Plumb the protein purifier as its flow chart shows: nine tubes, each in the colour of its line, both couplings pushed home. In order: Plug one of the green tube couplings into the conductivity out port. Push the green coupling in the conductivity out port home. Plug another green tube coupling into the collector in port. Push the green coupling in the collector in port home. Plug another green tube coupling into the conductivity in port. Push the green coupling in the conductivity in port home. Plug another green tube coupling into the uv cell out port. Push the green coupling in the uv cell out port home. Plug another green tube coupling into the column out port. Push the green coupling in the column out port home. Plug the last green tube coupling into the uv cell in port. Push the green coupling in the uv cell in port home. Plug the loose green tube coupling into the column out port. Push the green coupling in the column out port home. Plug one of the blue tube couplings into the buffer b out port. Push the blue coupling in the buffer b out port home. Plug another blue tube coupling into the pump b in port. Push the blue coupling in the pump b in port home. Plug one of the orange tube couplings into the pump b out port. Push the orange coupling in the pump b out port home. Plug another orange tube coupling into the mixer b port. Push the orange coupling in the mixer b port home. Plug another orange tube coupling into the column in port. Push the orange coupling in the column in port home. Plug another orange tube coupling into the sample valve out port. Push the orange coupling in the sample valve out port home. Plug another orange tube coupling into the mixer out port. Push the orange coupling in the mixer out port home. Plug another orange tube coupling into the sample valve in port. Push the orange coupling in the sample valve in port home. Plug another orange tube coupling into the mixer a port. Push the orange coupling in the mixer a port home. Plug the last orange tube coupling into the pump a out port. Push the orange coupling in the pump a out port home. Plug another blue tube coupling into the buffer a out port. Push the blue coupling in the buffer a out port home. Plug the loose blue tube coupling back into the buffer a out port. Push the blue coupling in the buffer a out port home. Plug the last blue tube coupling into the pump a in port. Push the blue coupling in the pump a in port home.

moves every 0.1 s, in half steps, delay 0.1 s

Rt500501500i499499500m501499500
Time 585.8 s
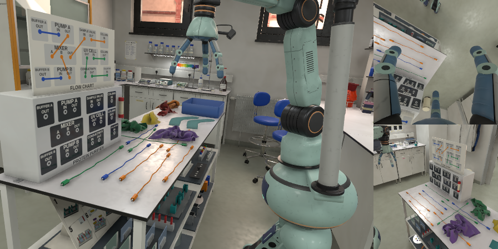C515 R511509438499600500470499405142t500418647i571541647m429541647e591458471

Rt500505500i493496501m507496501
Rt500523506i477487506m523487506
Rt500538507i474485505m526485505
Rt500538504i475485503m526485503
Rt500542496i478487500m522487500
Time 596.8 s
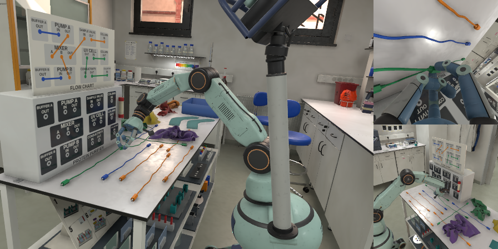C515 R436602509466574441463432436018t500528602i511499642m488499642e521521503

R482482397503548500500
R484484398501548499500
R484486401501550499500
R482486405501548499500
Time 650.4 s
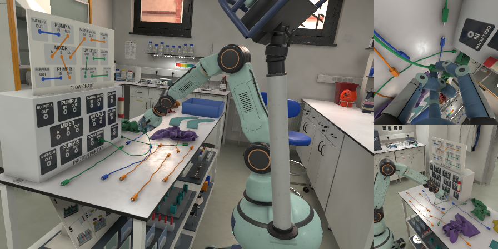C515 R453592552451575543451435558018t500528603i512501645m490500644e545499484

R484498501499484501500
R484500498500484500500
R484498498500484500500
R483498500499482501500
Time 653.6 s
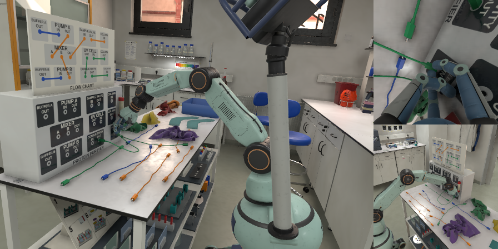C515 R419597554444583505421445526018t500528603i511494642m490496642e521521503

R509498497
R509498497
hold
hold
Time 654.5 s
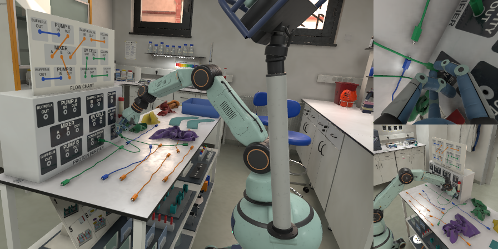C515 R423597553444583505421445525017t500528603i511497643m490499643e524517502

R509502497499500499500
hold
R500500500
hold
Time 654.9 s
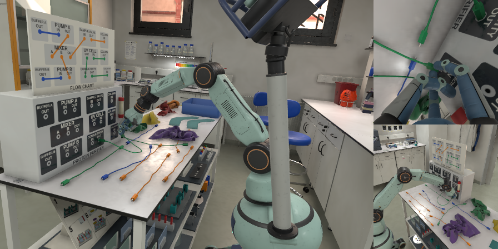C515 R425598552444583504420445526017t500528603i511497643m490499643e526516501

R504500499
R521496493500502500500
R541492488501508501500
R560492481503524503500
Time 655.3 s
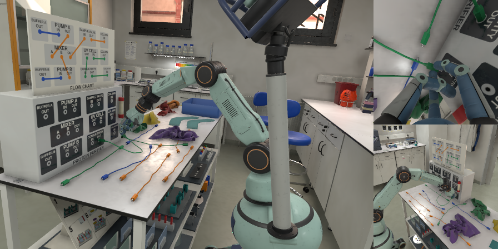C515 R428597551444583505421445527017t500528603i511497643m491499643e527514500

R568494478504536501500
R567498479504542501500
R557500483504542501500
R543500486503534500500
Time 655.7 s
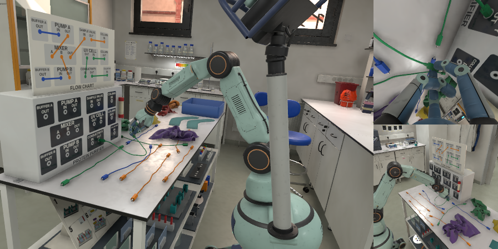C515 R442596548446581522432442545017t500528603i511497644m491499643e537504491

R533500490503528500500
R527502493503524500500
R524500493503522500500
R523500494503522500500
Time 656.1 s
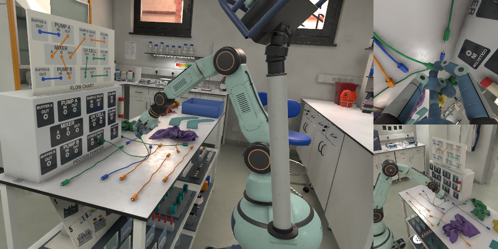C515 R450596546451580534443441557017t500528603i511497644m491499643e542500486

R523502494501522499500
R523502494501524499500
R527502493503526500500
R533502493504532499500
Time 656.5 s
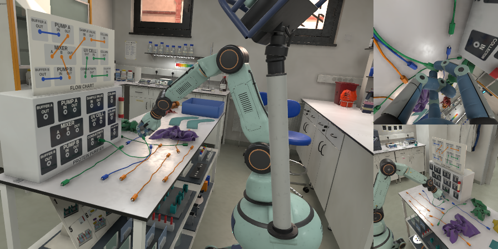C515 R455597545458580543453440565017t500528603i511497644m491499643e544499483

R535502493504538499500
R544502493506546500500
R554504495507552499500
R558506499509558497500
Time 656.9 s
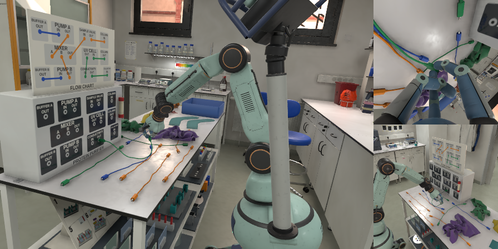C515 R464597544473578557474438574017t500528603i511497644m491499643e546498481

R559510506507560496500
R561516516507562496500
R559522526507560496500
R548540534506556494500
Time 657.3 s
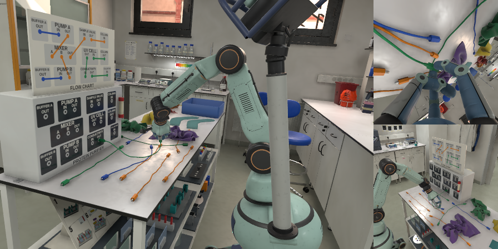C515 R478600546502575566506434575017t500528603i511497644m491499643e542499481

R534556537503550494500
R518560527501534496500
R507552513501516499500
R503532503
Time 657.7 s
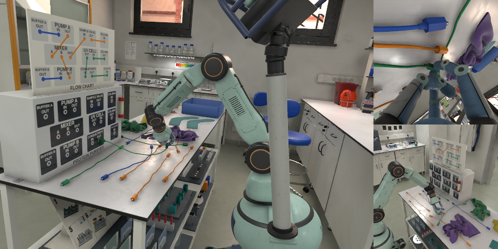C515 R485611553524573564526432568017t500528603i512499644m490502644e529508487

hold
hold
hold
Ri510506499m490506499
hold
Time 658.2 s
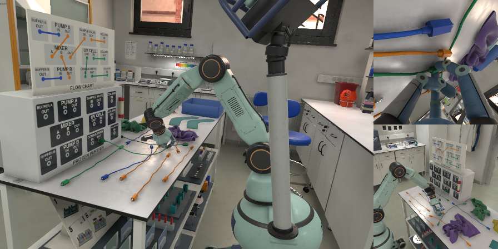C515 R485612553524573564527432568018t500528603i512500644m490504644e528509487

Ri511505498m490506498
Ri511505497m488507499
Ri509507501m492504502
Rt500500499i503506504m497502503
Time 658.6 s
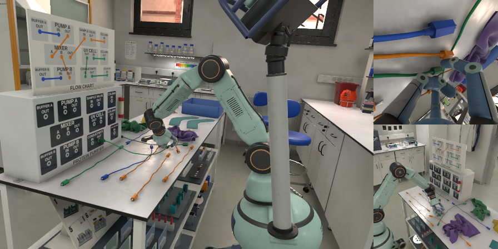C515 R485613553524573564526432568037t500528603i525507641m478512642e528509488

Ri498504505m501500503
Ri496502503m502500502
hold
Ri498501501
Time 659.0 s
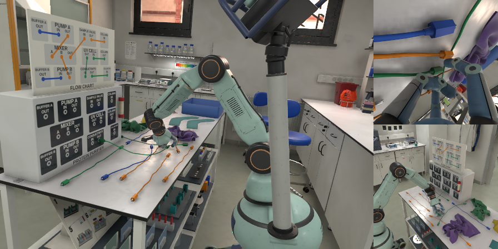C515 R485613553524573564526432568039t500528602i524513646m477514646e528509488

hold
hold
R500486500t500500501
R500472500
R500462500
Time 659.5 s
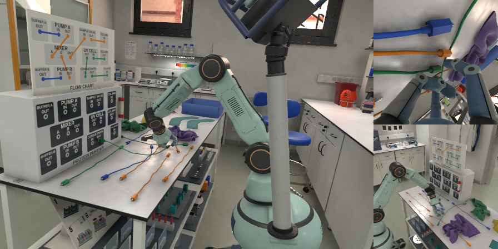C515 R485611553524573564526432568039t500528602i523513647m477513646e529508487

R500462500
R500476500
hold
hold
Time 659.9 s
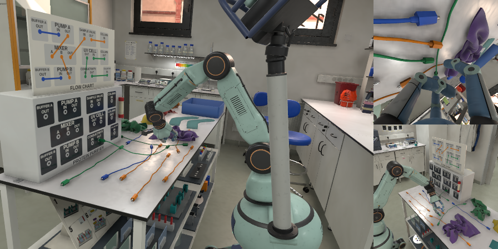C515 R485605552524573564526432568039t500528603i523513647m477513646e532506486

hold
Ri495497500m505497501
hold
Rm504497500
hold
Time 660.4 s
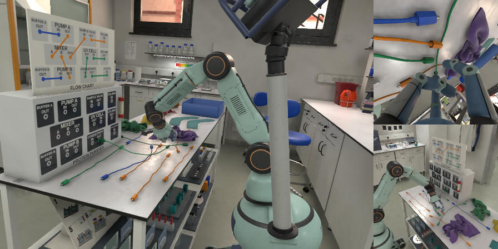C515 R485605552524573564526432568033t500528603i520511647m481511647e532506486

hold
hold
hold
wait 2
R499510496500496500500
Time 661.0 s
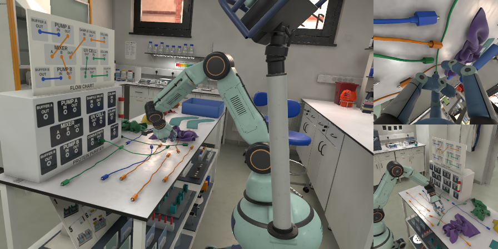C515 R485605552524573564526432568031t500528603i519511647m481510647e532506486

R499522490500494500500
R499530490500492500500
R497534491500492500500
R499530496500494500500
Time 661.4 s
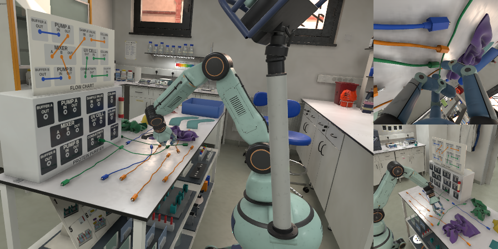C515 R484611551521573565523432569031t500528603i519511647m481510647e530507486

R500522497
R500512500
hold
hold
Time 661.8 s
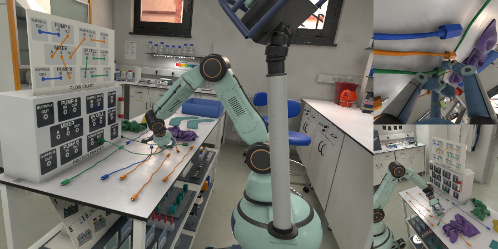C515 R484614551520573565522432570031t500528603i518511647m481511647e529508486

Rm501500500
Ri492495500m509495500
Ri484490494m517491494
Ri485490494m514491495
R500504500499500499500i492492495m507492496
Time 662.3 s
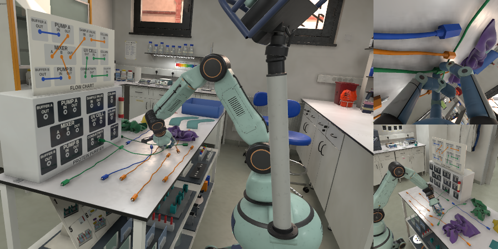C515 R484613551520573566522431569023t500528603i513509647m488508647e529508486

Ri493493497m506494497
Ri494493497m505494497
Ri495493497m504494497
hold
hold
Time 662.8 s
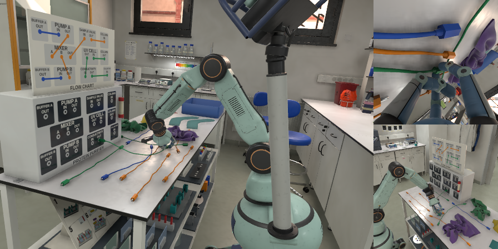C515 R484613551520573565522431570023t500528603i513508647m487507647e529508486

hold
R500504497
hold
hold
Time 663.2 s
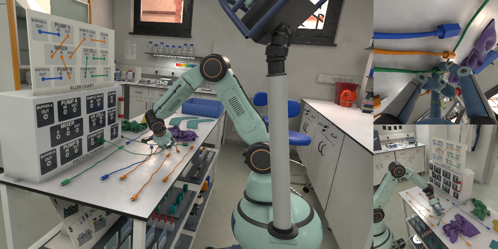C515 R484613551520573565522431570023t500528603i513507647m487507647e529508486

R500504500
hold
hold
Ri491495498m510496498
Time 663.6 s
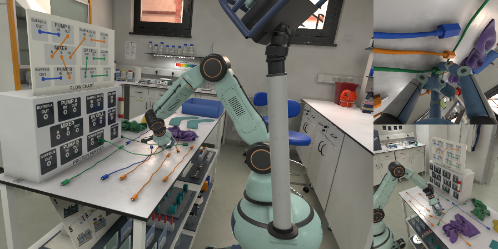C515 R484613550520573565522432570022t500528603i513507647m487506647e529508486

Ri480489487m521490487
Rm521490486
hold
Ri481492488m519492488
hold
Rm518493489
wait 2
Ri510506499m490506499
hold
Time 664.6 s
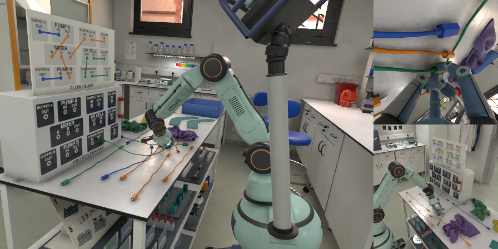C515 R484613551520573565522431570019t500528603i512504646m488504645e529508486

Ri510506498m490506498
Ri513507500m488507500
Ri506504502m494504502
Rt500500499i501502502m499503502
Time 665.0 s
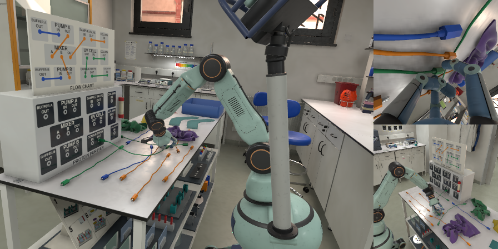C515 R484614550521573565521432570036t500528603i523511644m477510643e529508486

Ri497500502m502501502
hold
Rm502500501
hold
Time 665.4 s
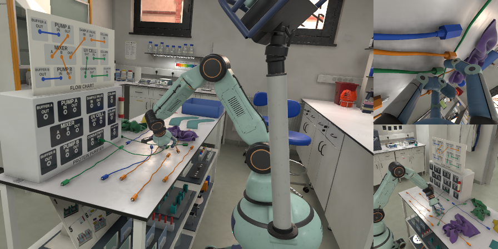C515 R484614550521573565521432570039t500528602i524513647m476513646e529508486

hold
R500486500
R500470500
R500460500
R500460500
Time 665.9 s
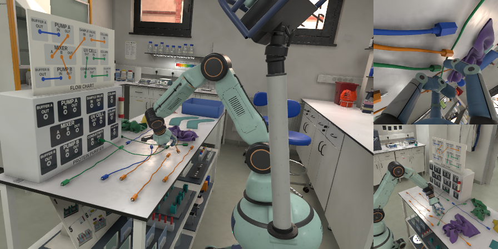C515 R484611550520573565521432570038t500528602i523513647m477513647e531507486

R500474500
hold
hold
hold
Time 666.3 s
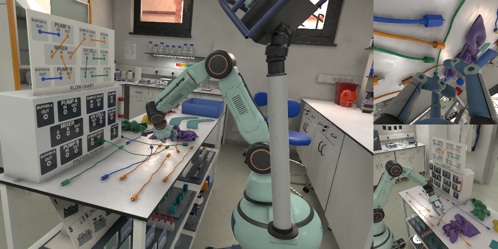C515 R484605550520573565521432570038t500528602i523513647m477513647e534504485

Ri495497500m505497500
hold
Ri496498500
hold
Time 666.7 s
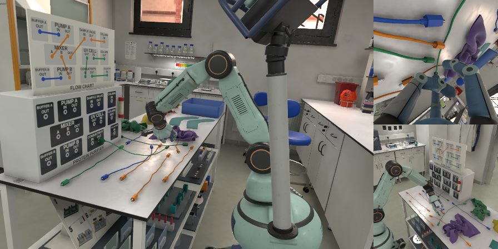C515 R484605550521573565521432570033t500528602i520511647m480511647e534505485

hold
hold
hold
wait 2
R499510499500502500500
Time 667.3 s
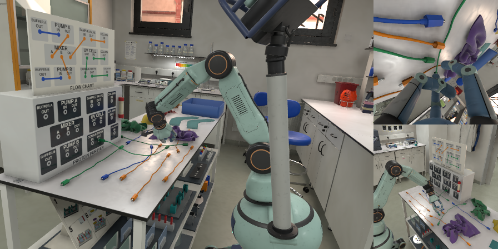C515 R484605550521573565521432570031t500528602i518510647m482510646e534505485

R497522497501504501500
R497532497501506501500
R499534499500506500500
R499530499
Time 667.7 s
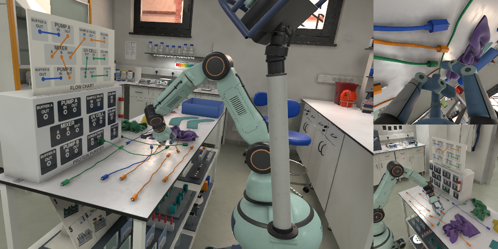C515 R484609550522573565524432569031t500528602i518510647m482510646e531507485

R500522500
R501512499
hold
hold
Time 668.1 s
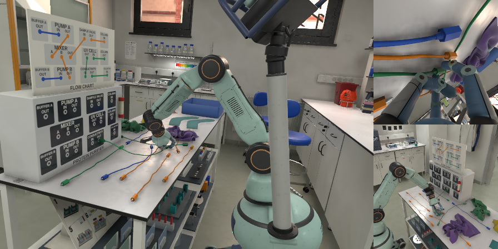C515 R484614550523573564525432569031t500528602i518511647m482511646e528509486

Ri499498500
Ri491494500m508495501
Ri484490495m519488490
Ri485490494m521487487
Ri491492495m515489489
